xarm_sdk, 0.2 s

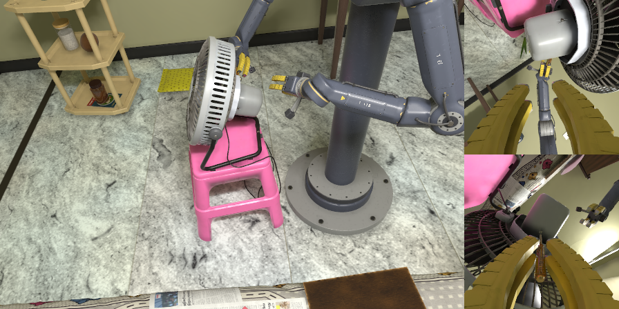R 456 -163 665, 1 100 -1, -71 1 70, 10. L 311 79 785, 44 -77 -47, 82 13 55, 35. Camera 423 1111 1589, 6 -67 -74, -100 2 -10
right.set_servo_cartesian([455.9, -163.5, 665.0, 91.0, 45.5, -179.6])
right.set_gripper_position(78)
left.set_servo_cartesian([311.3, 79.4, 784.8, 130.1, 43.7, 59.8])
left.set_gripper_position(268)

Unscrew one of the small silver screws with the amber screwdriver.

right.set_servo_cartesian([456.3, -164.3, 666.0, 91.1, 45.5, -179.3])
right.set_gripper_position(4)
left.set_servo_cartesian([311.2, 79.5, 784.8, 130.1, 43.7, 59.7])
left.set_gripper_position(261)
